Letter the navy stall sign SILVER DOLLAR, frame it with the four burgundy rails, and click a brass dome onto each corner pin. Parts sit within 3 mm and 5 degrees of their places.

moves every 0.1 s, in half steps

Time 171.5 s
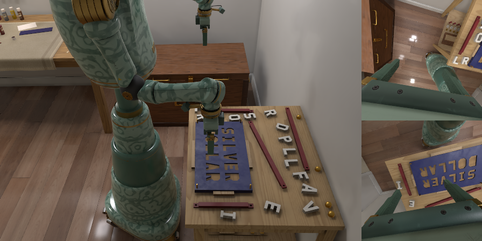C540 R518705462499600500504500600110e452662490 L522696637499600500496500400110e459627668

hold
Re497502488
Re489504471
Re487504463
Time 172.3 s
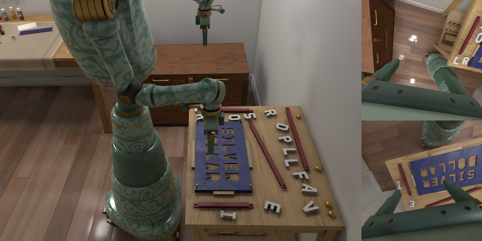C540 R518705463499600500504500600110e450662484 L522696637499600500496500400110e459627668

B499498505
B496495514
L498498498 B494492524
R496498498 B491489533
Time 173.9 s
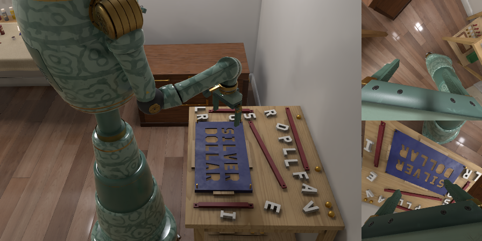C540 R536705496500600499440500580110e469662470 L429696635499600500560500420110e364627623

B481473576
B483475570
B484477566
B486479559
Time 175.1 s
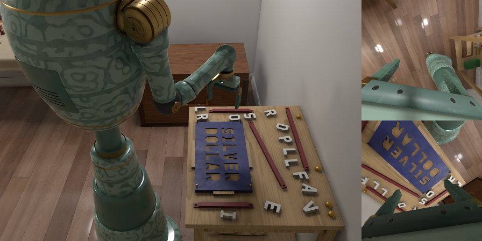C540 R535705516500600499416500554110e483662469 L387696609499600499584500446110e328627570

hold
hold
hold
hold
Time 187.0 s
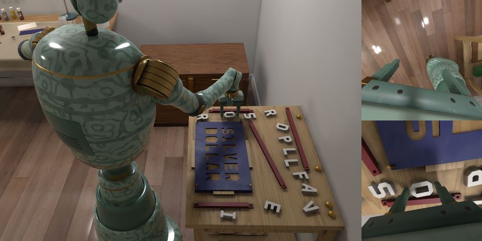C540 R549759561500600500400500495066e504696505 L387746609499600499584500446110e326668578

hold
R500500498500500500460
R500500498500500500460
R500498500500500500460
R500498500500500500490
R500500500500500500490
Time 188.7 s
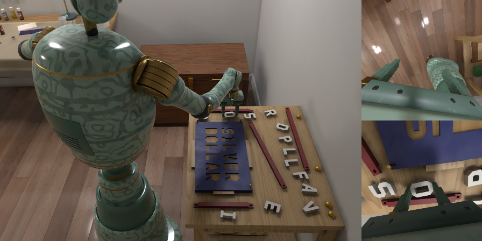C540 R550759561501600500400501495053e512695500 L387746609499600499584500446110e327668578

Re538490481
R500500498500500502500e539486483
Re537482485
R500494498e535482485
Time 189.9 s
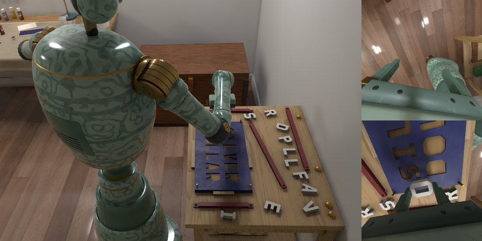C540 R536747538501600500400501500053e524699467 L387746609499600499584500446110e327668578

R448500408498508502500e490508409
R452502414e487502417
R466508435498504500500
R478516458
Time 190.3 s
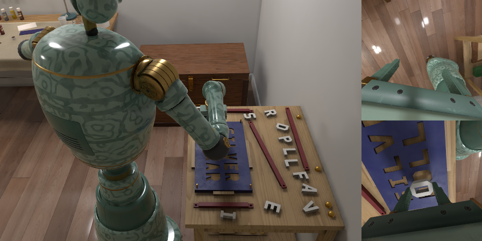C540 R526748521500600500400500503053e522700449 L387746609499600499584500446110e327668578

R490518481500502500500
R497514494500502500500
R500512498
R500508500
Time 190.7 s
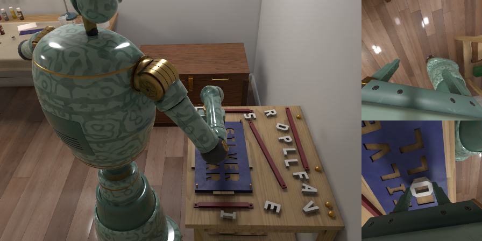C540 R524751518500600500400500505053e521700447 L387746609499600499584500446110e327668578

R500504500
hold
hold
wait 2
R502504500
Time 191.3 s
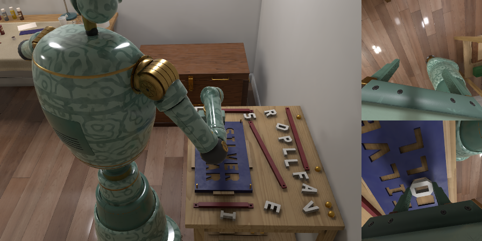C540 R524752519500600500400500505053e520700447 L387746609499600499584500446110e327668578

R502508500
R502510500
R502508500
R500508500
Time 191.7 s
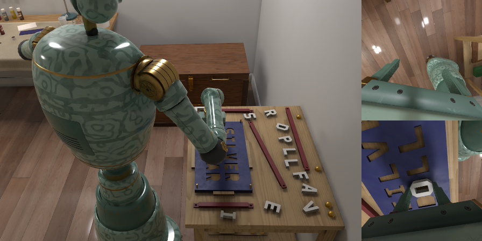C540 R525754519500600500400500505053e520701447 L387746609499600499584500446110e327668578

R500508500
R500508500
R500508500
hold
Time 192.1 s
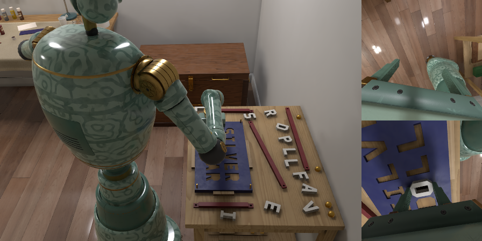C540 R525756519500600499400500505053e519701447 L387746609499600499584500446110e327668578

hold
hold
R500500498500500500510
hold
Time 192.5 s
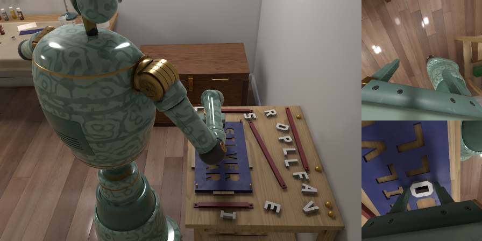C540 R525756519500600499400500505063e519701447 L387746609499600499584500446110e327668578

hold
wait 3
R500474502
R499454508500504500461
R496458522500518500500
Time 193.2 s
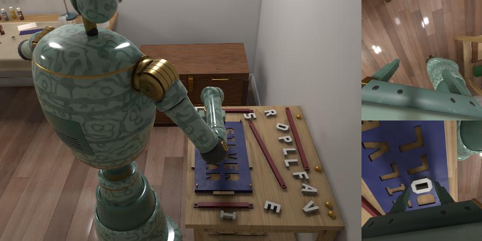C540 R525751519501600500400501506061e521700447 L387746609499600499584500446110e327668578

R493478537500530500500e493512541
R492490547500534500500
R492496549500536500500
R492498547500538500500
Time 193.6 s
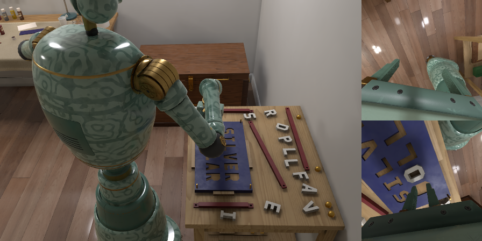C540 R523748528500600500405500530024e519703457 L387746609499600499584500446110e327668578

R492500547500538500500
R492500549500536500500
R492498549500536500500
R492498547500536500500
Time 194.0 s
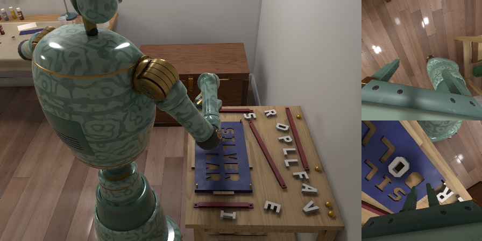C540 R522748538500600499415501552024e516704468 L387746609499600499584500446110e327668578

R492498547502538500500e476506546
R492498547502538498500
R492500547500536498500
R494500547500536500500
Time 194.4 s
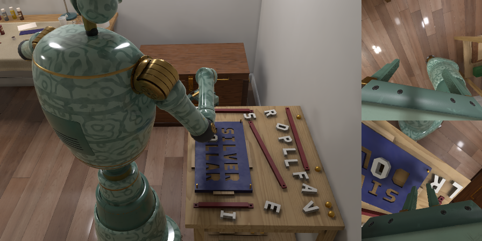C540 R520748549500600499435501576024e512705479 L387746609499600499584500446110e327668578

R494498547502536500500
R492498547502536500500
R492498547500536500500
R492498547500538500500
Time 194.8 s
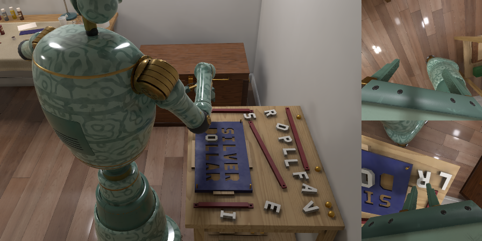C540 R519748560500600499458501591024e508703489 L387746609499600499584500446110e327668578

R492498547502538500500
R492498547502536500500
R492498547500536498500
R494502545500534498500
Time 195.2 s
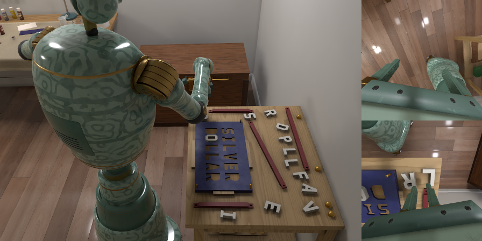C540 R517748570500600499485501599024e505699500 L387746609499600499584500446110e327668578

R493506541502530500500
R496516528502524500500
R498524518502514500500
R499522508502506500500
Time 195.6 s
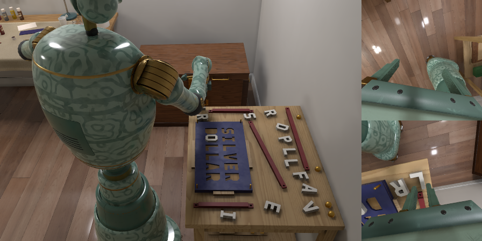C540 R516752577500600499503501600024e503695506 L387746609499600499584500446110e327668578

R498514502
R500506498
R500502498
R500500500500500500500
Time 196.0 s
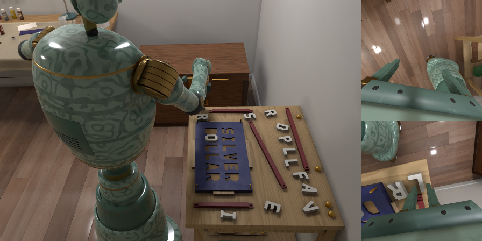C540 R516754577500600500504500600024e503695506 L387746609499600499584500446110e327668578

hold
hold
hold
R500510498
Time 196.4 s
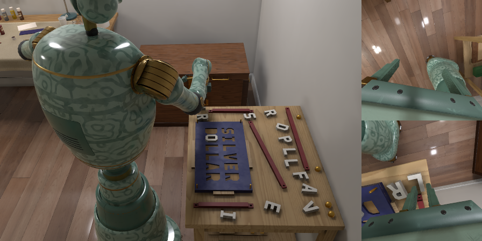C540 R516754577500600500504500600024e503695506 L387746609499600499584500446110e327668578

R500522496
R500526496
R500524498
R500514500
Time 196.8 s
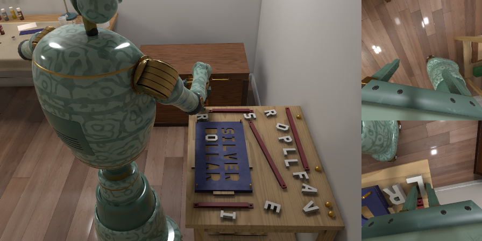C540 R516759577500600500504500600024e503695506 L387746609499600499584500446110e327668578

hold
hold
R500498498500500500476
hold
hold
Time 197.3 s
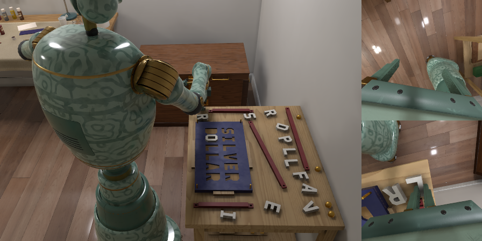C540 R516759577500600500504500600011e503695506 L387746609499600499584500446110e327668578

hold
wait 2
R502474498
R505448490
R517444460
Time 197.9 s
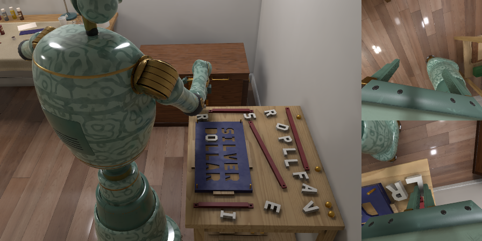C540 R517754576500600500504500600011e503696505 L387746609499600499584500446110e327668578

R530456427e514536435
R540474406e519538418
R543488398
R545496394
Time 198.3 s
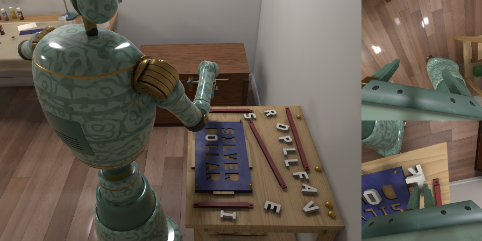C540 R524747558500600501504499600011e506704489 L387746609499600499584500446110e327668578

R545498394
R545500394
R545500394
R545500394
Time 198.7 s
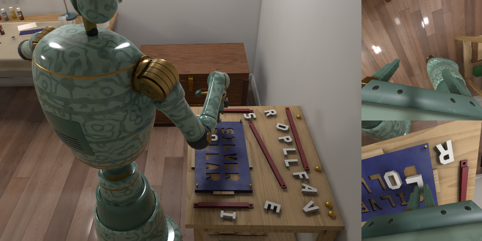C540 R533747536500600500504500600011e509708469 L387746609499600499584500446110e327668578

R545500394
R543500398
R540500408
R530506429
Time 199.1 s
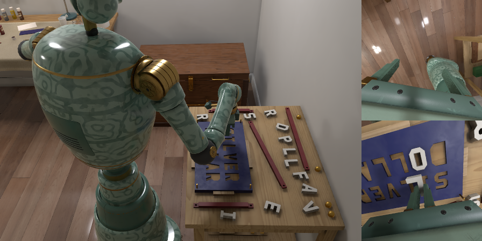C540 R541747516500600500504500600011e512706450 L387746609499600499584500446110e327668578

R520516452
R510518475
R503516492
R500510500
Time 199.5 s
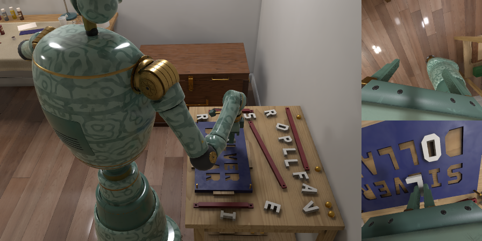C540 R545750507500600500504500600011e511705445 L387746609499600499584500446110e326668578

R500508500
hold
hold
hold
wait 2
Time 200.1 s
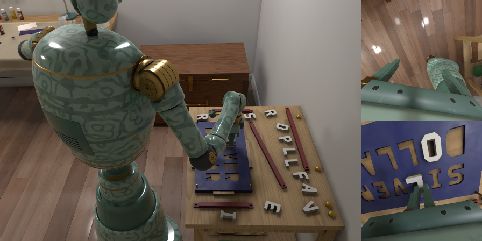C540 R545751507500600500504500600011e511705445 L387746609499600499584500446110e327668578

R500504498
R500510498
R500512498
R500510498
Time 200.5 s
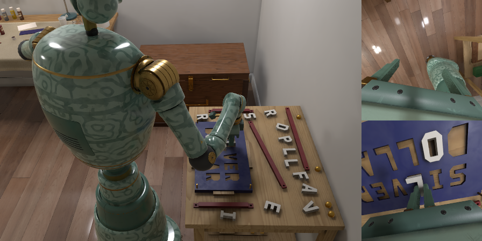C540 R545753507500600499504501600011e510706445 L387746609499600499584500446110e327668578

R500510498
R500510500
R500508500
R500508500
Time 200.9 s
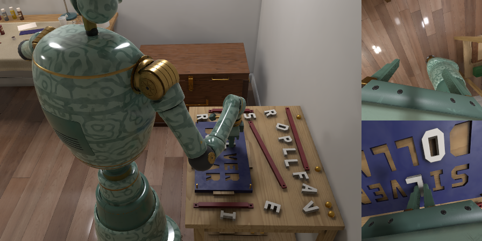C540 R545755507500600499504501600011e510706445 L387746609499600499584500446110e327668578

hold
hold
hold
R500500500500500500510
R500500500500500500509
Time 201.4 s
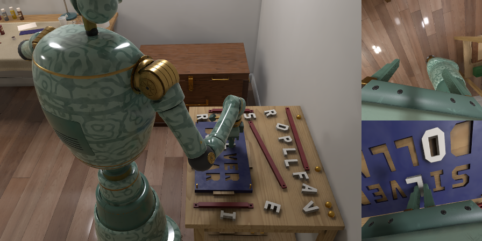C540 R545756507500600500504501600016e509706445 L387746609499600499584500446110e327668578

hold
hold
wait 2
R501474494500498500500
R505452486500494500540
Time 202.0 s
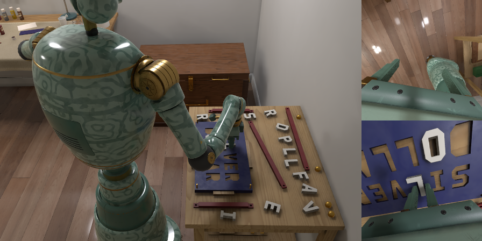C540 R545754507500600500503501600020e510706444 L387746609499600499584500446110e327668578

R514458459500482500540e511484465
R526476429500470500534e507478443
R533490415500464500500e504474431
R534498411500462500500e498472434
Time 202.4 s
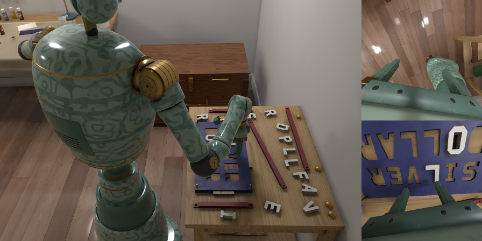C540 R550748494500600500484500599066e511701433 L387746609499600499584500446110e327668578

R534500411500460500500e493472438
R535500413500462500500e491474445
R532500411498462500500e488476449
R532500411498462500500
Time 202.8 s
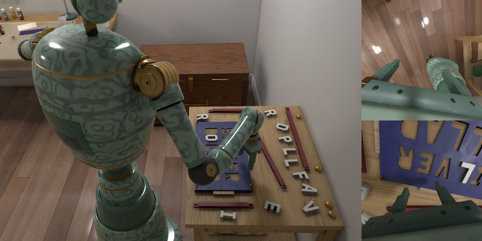C540 R557748475500600500457500590066e509696421 L387746609499600499584500446110e326668578

R534500411500460500500
R534500411500460500500
R533500413500462498500
R535500413500462498500e486486475
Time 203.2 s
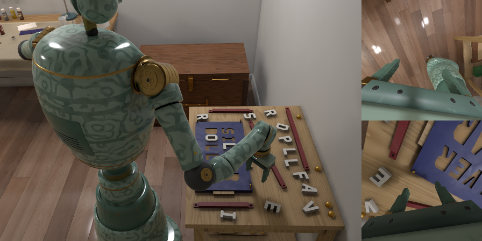C540 R564748455500600500433500574066e506690412 L387746609499600499584500446110e326668578

R535500413498460500500e488488481
R533500413498460500500
R531502415500462498500
R528508425500468498500
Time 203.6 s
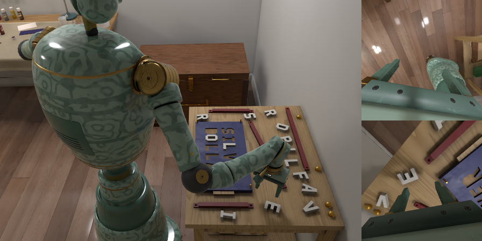C540 R571748437500600500414500552066e504687408 L387746609499600499584500446110e327668578

R521518446498476498500
R513526467498484500500
R507522485
R502514496
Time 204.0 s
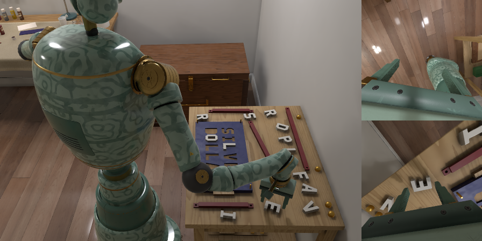C540 R574753428499600500408500540066e505687408 L387746609499600499584500446110e327668578

R500506500500500498500
hold
R500500500
hold
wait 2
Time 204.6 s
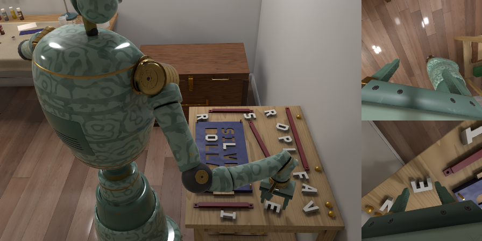C540 R574754428500600500408500540066e505688409 L387746609499600499584500446110e327668578

R500510502
R500522502
R500526502
R500522500
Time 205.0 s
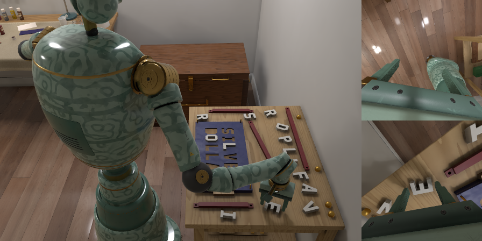C540 R574757428500600500408500540066e505689410 L387746609499600499584500446110e327668578

R500512500
hold
hold
R498500500500500500460
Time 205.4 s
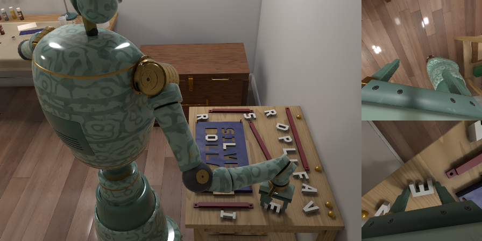C540 R574759428500600500408500540066e505690411 L387746609499600499584500446110e327668578

R498500500500500500460
R500500500500500500490
R500500498500500500490
R500500500500500500490
R500500500
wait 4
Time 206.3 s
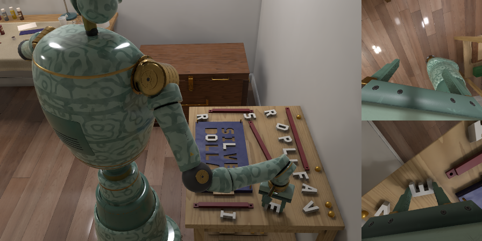C540 R574759428500600500408500540053e505690411 L387746609499600499584500446110e327668578

R498476500
R495452506e495490486
R479446532500494500500
R461456558500486502500
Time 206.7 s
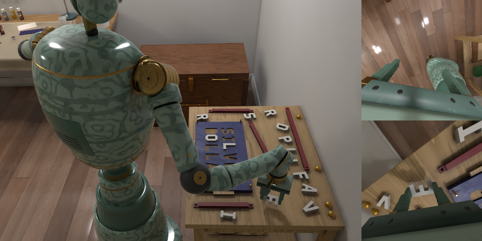C540 R571750433501600499407501538053e503688408 L387746609499600499584500446110e327668578

R448470577500482502500
R441486585500480502500
R439496586502480502500e491510507
R439498588502480502500e495514512
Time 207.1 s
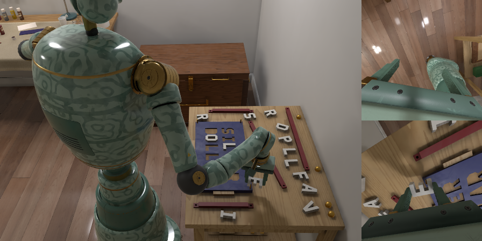C540 R560747449500600499403501526053e501688407 L387746609499600499584500446110e327668578

R439498590500480500500e503514514
R439498590500480500500e512514517
R443498585502482502500e514514523
R448498577502484502500e516514525
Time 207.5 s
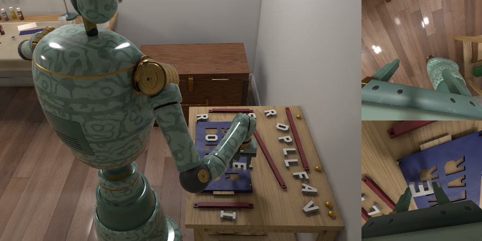C540 R547747470500600500401500510053e503691411 L387746609499600499584500446110e327668578

R461506558500486500500e510516525
R473514538500490500500
R486516519
R495516506
